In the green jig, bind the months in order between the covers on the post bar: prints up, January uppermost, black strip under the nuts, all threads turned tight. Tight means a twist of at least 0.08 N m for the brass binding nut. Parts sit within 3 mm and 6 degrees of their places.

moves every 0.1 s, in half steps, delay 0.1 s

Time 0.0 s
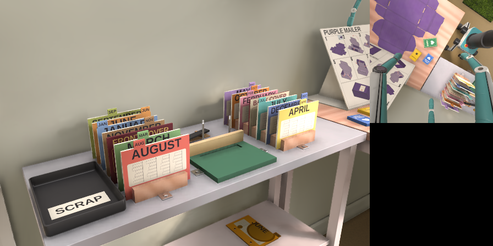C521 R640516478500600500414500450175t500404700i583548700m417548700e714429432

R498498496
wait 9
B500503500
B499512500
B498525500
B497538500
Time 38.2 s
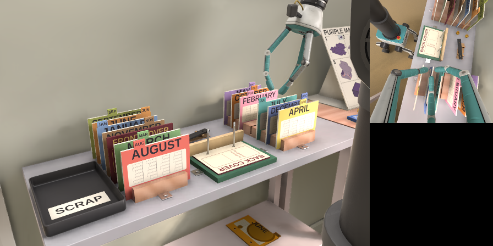C521 R559552446468594486472505596021t500483699i515509700m486509700e647475391

R517510528522470466500
R518514525520472467500
R517512519517476470500
R513510514514480476500
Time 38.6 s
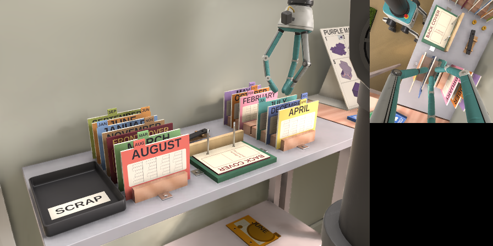C521 R564554452489599494456501590021t500483699i515509700m486509700e640477395

R508506507511488484500
hold
hold
hold
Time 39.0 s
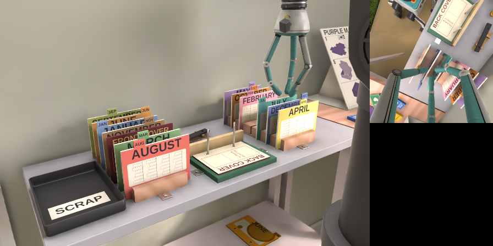C521 R566556454500600500448500586021t500483699i515509700m486509700e637478397

hold
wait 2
R502496495
hold
hold
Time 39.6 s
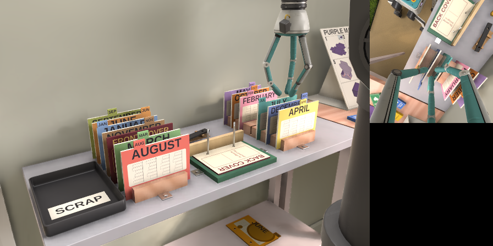C521 R566556454500600500448500586021t500483699i515509700m486509700e637478397

hold
R498498496
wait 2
R498508496
R498520496
R498532496
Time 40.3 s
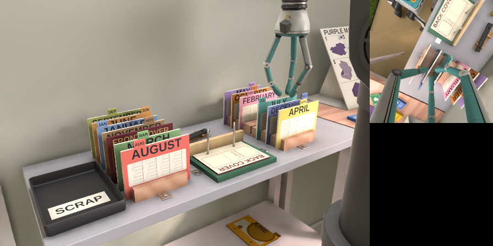C521 R566556454500600500448500586021t500483699i515509700m486509700e638478396

R499538498t500503500i498498500m503498500
R498538496t500505500i496497500m505497500
R500532496m505497500
R500520496t500505500i495498500m505497500
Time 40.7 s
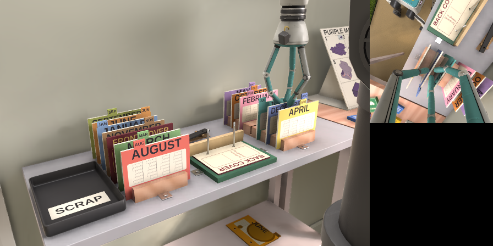C521 R566563454500600500448500586013t500487699i512507700m489506700e636481396

Rt500505500i496498500m505497500
Rt500505500i496498500m505497500
R499498498t500499500i496497500m505496499
Rt500504498i495497498m505496497
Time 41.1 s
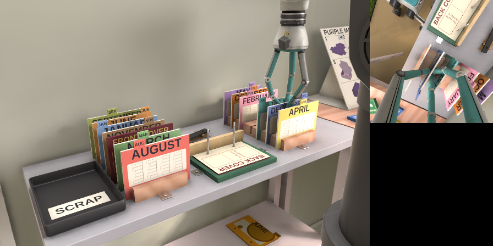C521 R566565454500600500448500586005t500491700i508505700m494505701e636482395

Rt500512495i488492494m513491493
R499484498t500520492i481488490m520487489
R499462498t500521491i480487489m521486488
R499430498t500520492m521485489
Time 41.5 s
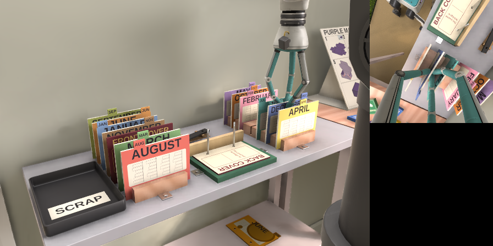C521 R566564454500600500448500586000t500492699i505504698m496504699e636482395

R499398498t500519493
R498378496t500518493i481486490
R498368496498500501500m520484489
R498372495495504504500
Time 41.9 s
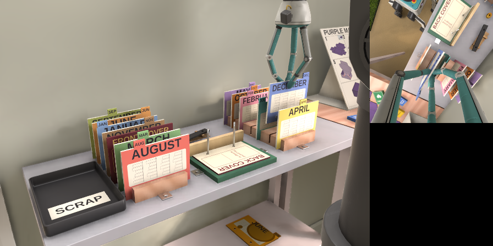C521 R566548454500600500448500586000t500492698i505504698m497504699e638477397

R495386494491508510500
R491408491486514517500
R489430490481520526500
R486448489478524530500
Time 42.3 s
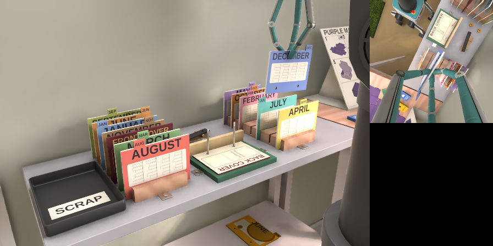C521 R565530453493600495453501588000t500492698i505503698m497503699e641470399

R485460487477526532500
R485468485477528532500i482485490m519483489
R485474485477530532500
R484480483477530532500
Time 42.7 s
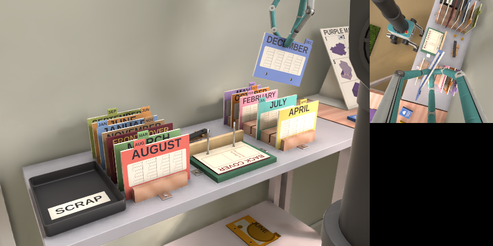C521 R561523451474595485466505594000t500492698i505503698m497503699e645467398

R486486482477530532500
R486490482476530530500
R487496480476530530500
R487500480476530530500m518483490
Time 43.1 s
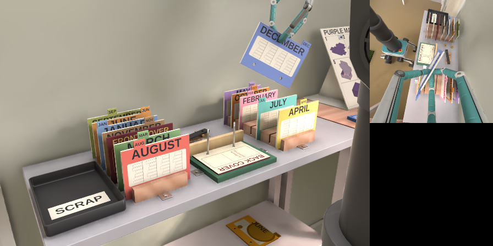C521 R557521448454586480482513597000t500492698i505503698m497503699e650465393

R486506478476530530500
R487510480476532530500
R486514478476532530500e530500460
R486518478476532530500i483485490m517482489
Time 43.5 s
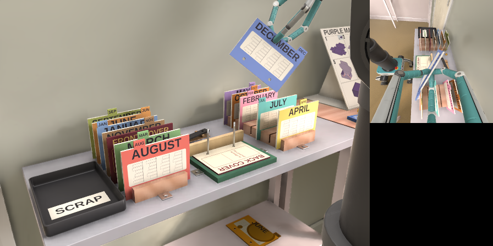C521 R554522445436573479496525597000t500492699i505503698m497503699e656464388

R485522476478532530500
R485526476478532530500
R486528473477532528500
R486530473477532528500
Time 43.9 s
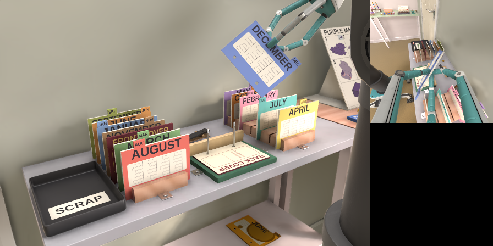C521 R550525442420558483508538592000t500492699i505503698m496503699e660466380

R485534472476532528500
R485536472476534528500
R485538472477534526500
R485538472477534526500
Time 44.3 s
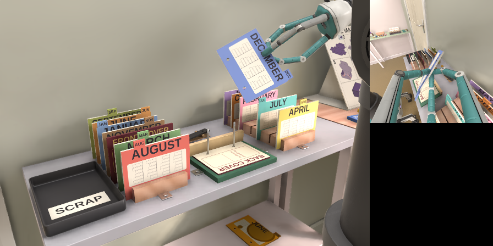C521 R547530438410542493518552583000t500492699i505503698m496503699e661475370

R484540470477534526500
R484542470477534526500t500520492i484485491m516482490
R485544467477534526500
R485542467477534526500
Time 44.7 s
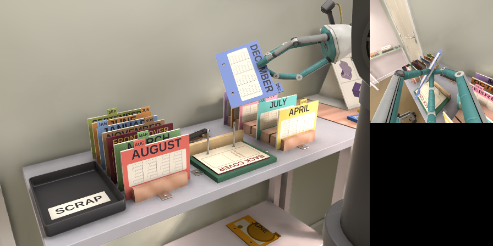C521 R545536435404528506524566571000t500492699i505503698m496503699e660485357

R483542468477534526500
R483542468476536524500
R483544468476536524500
R483542466476536524500
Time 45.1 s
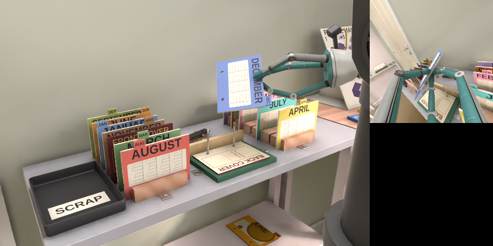C521 R542543431404516523526579556000t500492699i505503698m496503699e655495342

R483542466478536523500
R483540466477536521500
R483540466477536521500
R483538466477536521500i485485491m515481490
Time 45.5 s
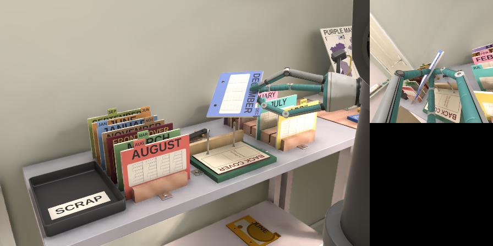C521 R540549427409507541525589539000t500492699i505503698m496503699e647503326

R483538466477538521500
R481536467476538520500
R480534465476538520500
R480530465476538520500
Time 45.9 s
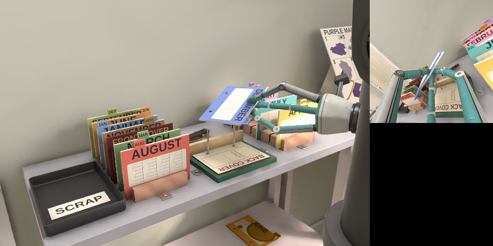C521 R538555423419503559520596521000t500491699i505503698m496502699e635509310

R481530467475538518500
R483528466477540517500
R481524467477540517500
R482520471480536513500
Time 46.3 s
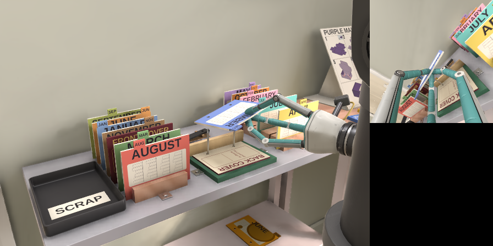C521 R536561418434505575512599504000t500491699i505503698m496502699e621511295

R485516476483530512500i486485492m514481491
R491512484488520508500
R494506492494512505500
hold
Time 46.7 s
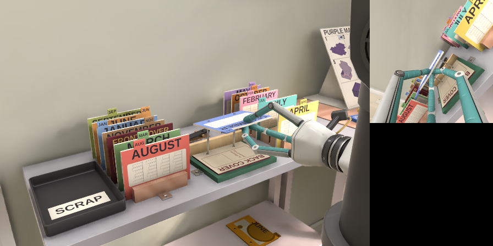C521 R534564415447508584505600494000t500491699i505502698m496502699e606510283

hold
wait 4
R498498501
Ri487484492
hold
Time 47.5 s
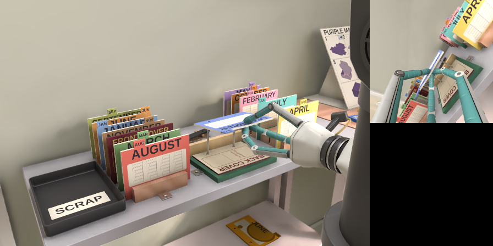C521 R534564415448508585504600493000t500491699i505502698m496502699e604510282

hold
R496504502501500502500e500504509
R496512502503498503500e489508509
R497518503506498504500e476512511
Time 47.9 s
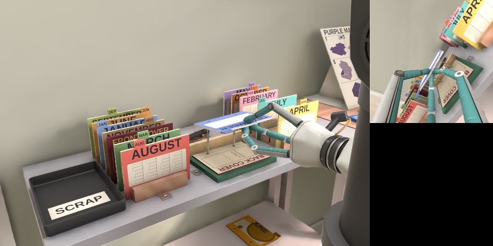C521 R534564415448508585504600493000t500491699i505502698m496502699e604510282

R498522501506498504500e469514509
R497522499e474512510
R497522499e481510511
R497526499497500499500e494508511
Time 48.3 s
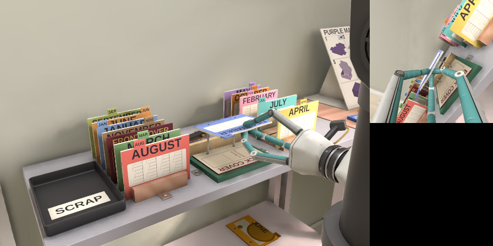C521 R534567416447504585502600496000t500491699i505502698m496502699e600512284

R498534501494500496500
R498540501488500492500
R498546501484500489500
R498546501482500488500
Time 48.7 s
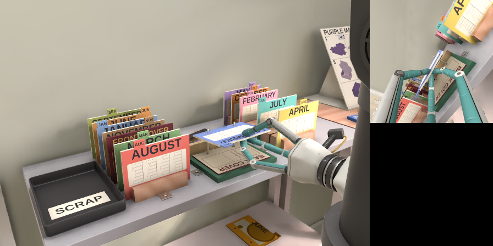C521 R534573416447507585503600493000t500491699i505502698m496502699e600513285

R498540501484500489500
R498526501
R498512501494500496500
R497504499i488484492m513481491
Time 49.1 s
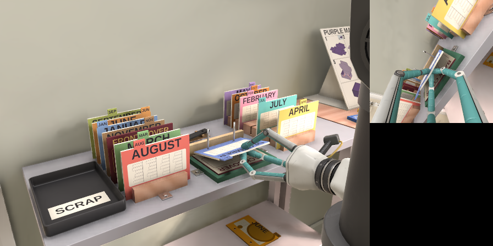C521 R534581416448518583509598485000t500491699i505502698m496502699e604514288

hold
hold
R499498498
hold
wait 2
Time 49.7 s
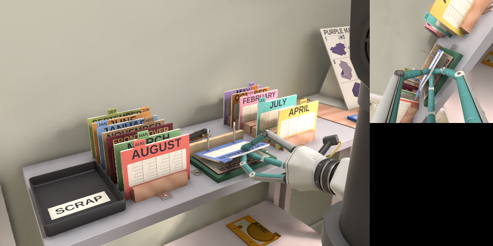C521 R534581416448519583509598483000t500491699i505502698m496502699e605514289

hold
Rt500511496i494492496m506491496
R499498498t500501500i500500501m500500501
Rt500499500i501500500m499500500
Rt500499500i501500500m499501500
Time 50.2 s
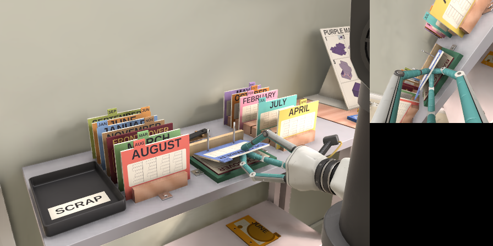C521 R534581416448519583509598483003t500489699i506503699m495503700e605514289

Rt500498499i502500499m498500499
Rt500498499i503501499m497501499
Rt500497500i504502500m496501500
Ri503501500m498501500
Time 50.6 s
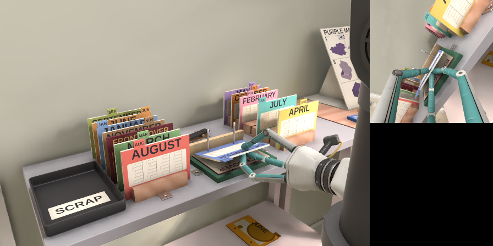C521 R534581416448519583509598483008t500487698i509504698m493504698e605514289

Rt500501500i501500500
hold
R501496497
R503496492
R510496483
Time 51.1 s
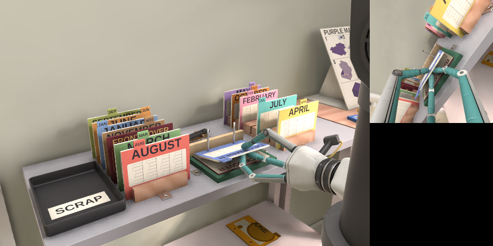C521 R534581415448519583509598483010t500487699i510505698m492505699e605514288

R517498468
R523494459
R525488454502498499500
R522478457504492498500i501501500m497502500
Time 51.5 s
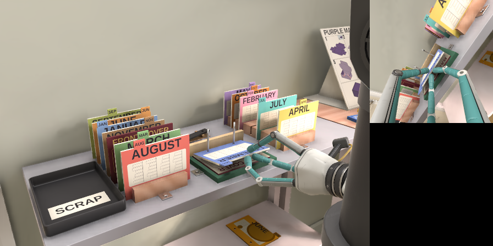C521 R537581410448519583509598483010t500487699i510505698m492505699e606512285

R516474462507482497500t500499501i502502501m496502501
R508470468510472493500m496502501
R500472476514464492500t500499501i501502501e591486538
R494474481517458488500t500499500m499501500
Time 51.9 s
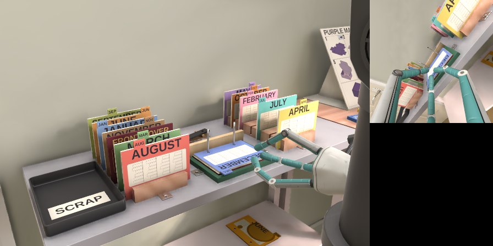C521 R539576404440517578514598488015t500486700i512506699m488507699e613508282

R488476488518456487500
R485476491518456486500t500498500i503501500m498501500
R482474495518456486500t500498500m498501500
R479472498519456485500i502501500
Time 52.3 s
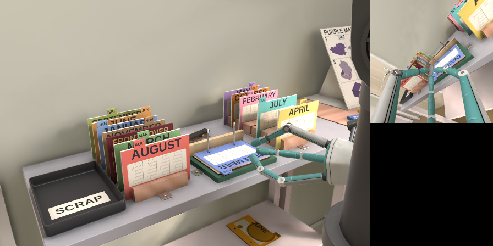C521 R537572401424516563522597503019t500484700i514508699m486508700e628506291

R477472502520456487500
R474472505520456487500
R473472508519458485500
R470470511521458484500
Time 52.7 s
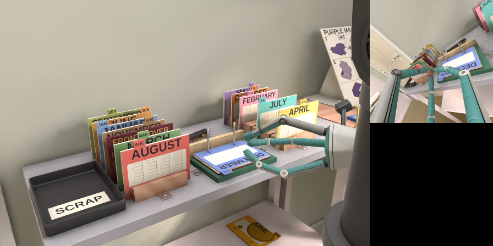C521 R532568400411516543527594520021t500483700i515508699m485508700e641504306

R467470515521458484500
R464470518521458484500
R462470519523460483500
R461470520523460483500e526472631
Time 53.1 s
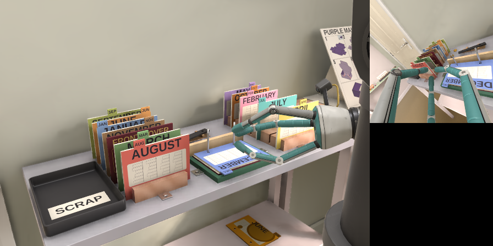C521 R526563401405521523529588538021t500483700i515508699m485508700e649501325

R459470521523460483500e517470631
R458470523524460480500e507470628
R456472524524462480500e497474620
R454472525524462480500
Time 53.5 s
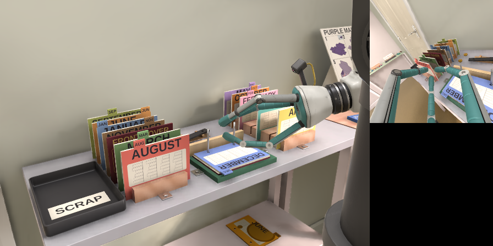C521 R520559403404529504526578556021t500483700i515508699m485508700e653497346

R454472525524462480500
R452472526524462480500
R452474526526462480500
R450474525526464480500
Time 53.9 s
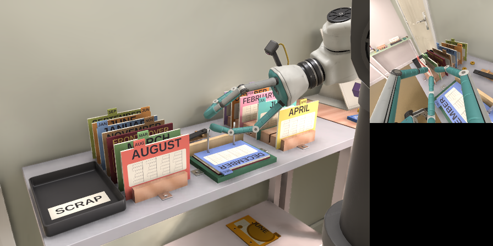C521 R511555408410541487519565573021t500483700i515508699m485508700e648493368

R450476525528464479500
R449476523528464479500
R449478523528464479500
R448478521528464479500
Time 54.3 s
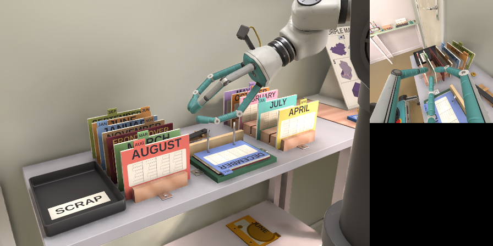C521 R505553411418553477511553584021t500483700i515508699m485508700e641494378

R445480520527466477500
R446482517527466477500
R446484516527468477500
R447486515527468477500
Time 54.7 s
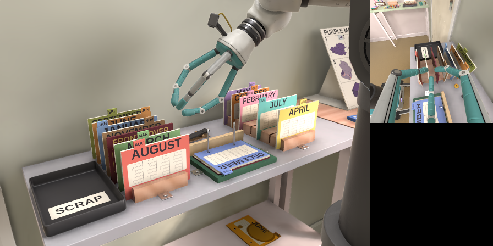C521 R497551414431567471499539592021t500483700i515508699m485508700e628495389

R448488512528468474500
R448490510528468474500
R449492508530468474500
R448494506530470474500
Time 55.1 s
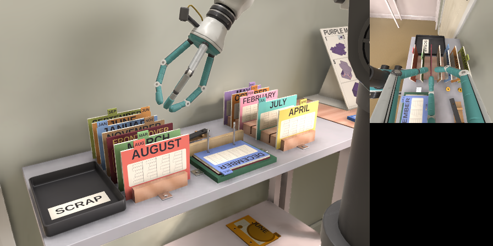C521 R489551417447580471485525596021t500483700i515508699m485508700e613495398

R448496501529470472500
R449500499529470472500
R450502496529470472500
R452504495529472472500
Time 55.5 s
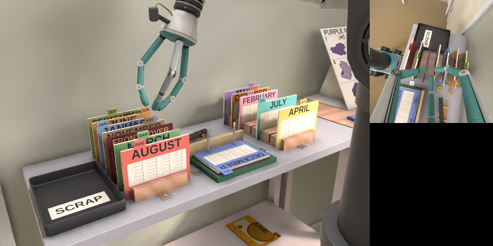C521 R482551418466591477471513595021t500483700i515508699m485508700e596493405

R453506493528474470500
R455508487528474470500
R456510485528474470500
R460510485524476472500
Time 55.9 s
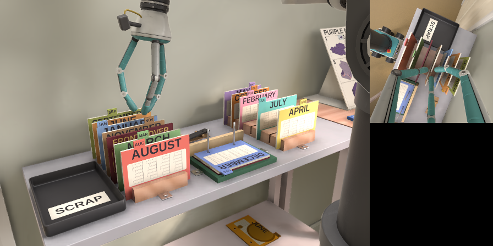C521 R475554418485598488458504591021t500483700i515508699m485508700e578489408

R467508486522482475500
R478506490516488482500
hold
R497500497
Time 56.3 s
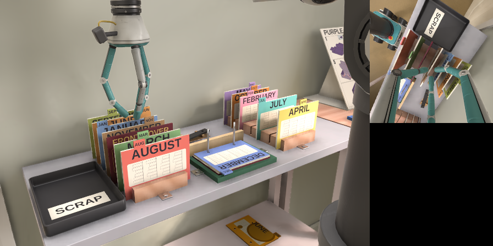C521 R471555417500600499449501586021t500483700i515508699m485508700e563487408

hold
hold
R498498496
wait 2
R498498496
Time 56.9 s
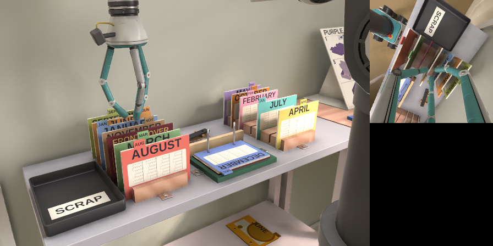C521 R471556417500600500449500586021t500483700i515508699m485508700e562487407

R498498495
hold
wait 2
R501510497
R501522497
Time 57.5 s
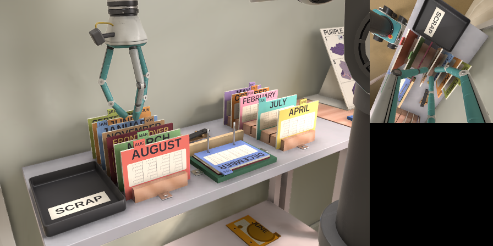C521 R471556417500600500449500586021t500483700i515508699m485508700e562487407

R501534497
R500540500t500503500i498499500m503499500
R500538500t500505500i496498500m504498500
R499532498t500505500m504498500
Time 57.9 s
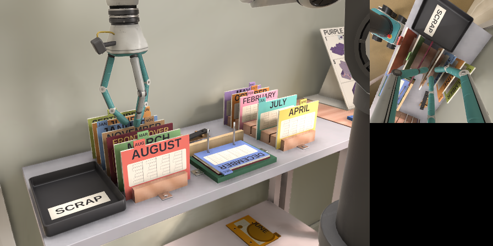C521 R471561417500600500449501586020t500484699i514508699m486508700e562488406

R501520497t500505500i496498500m504497500
R501510497t500505500i496498500m504497500
Rt500505500i496498500m504497500
Rt500500499i496497500m505497500
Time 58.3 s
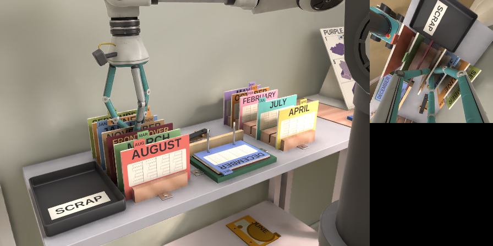C521 R471565417500600500449500586008t500490700i509506699m491505700e562490405

Rt500499500i501500500m505497500
Rt500502499i500499499m502498499
Rt500510497i491494496m509494495
R498494496t500517494i482489492m517489491
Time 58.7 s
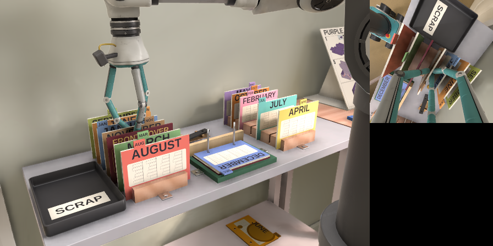C521 R471565417500600500449500586005t500490700i508505699m495504700e562490405

R498474496t500521492i477486489m523485488
R498448496t500520492e503478516
R499414498m521485488
R501390497
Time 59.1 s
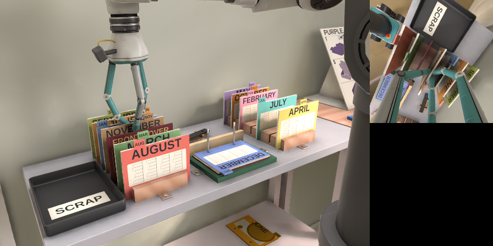C521 R471562417500600500449500586000t500492699i505504698m497504699e562489406

R499372498
R501370497498502501500e499454531
R503382501496508506500e511444539
R508402503494514511500e528450538
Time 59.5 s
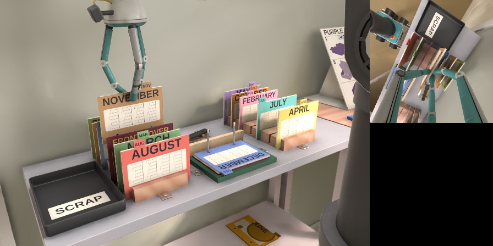C521 R471543417500600500449500586000t500493699i505504698m497504699e562482410

R511426506492524517500e545470528
R516446506490530522500
R518460505487534525500
R521466508486536528500
